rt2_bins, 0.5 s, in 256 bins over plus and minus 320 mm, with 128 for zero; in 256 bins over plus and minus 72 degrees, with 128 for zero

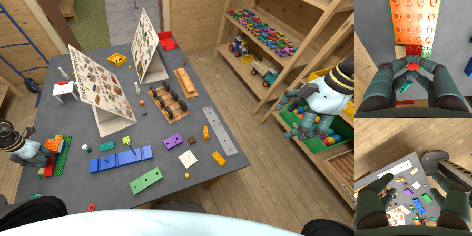R 362 -288 1133, 0 8 -100, -100 5 0, 76, tips 18 -46 131, 19 46 131, -19 46 131, -19 -46 131. L 275 574 861, -10 -2 -99, 23 -97 -1, 0, tips 18 5 130, 19 -5 130, -19 -8 130, -19 2 130. Base. Head 4 56. Camera 123 6 1469, 56 4 -83, 7 -100 0

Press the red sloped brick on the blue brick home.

0 128 127 128 128 128 128 82 128 128 128 128 128 128 128 128 128 128 128 128 128 128 124 128 128 128 255 128 123 124 128 135 121 128 135 121 128 121 121 128 128 128 128 128
